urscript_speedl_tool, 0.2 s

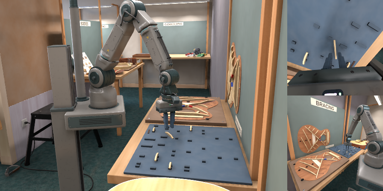R 105 426 1139, -1 100 1, -94 0 -33, 18. Base. Camera 482, -1 24 97, 100 3 0

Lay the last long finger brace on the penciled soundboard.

speedl(in_tool([0.007, 0.002, 0.077, 0.01, 0.05, 0.04]), a=5)
rq_move(213)
set_base([0.000, 0.000, 0.00])
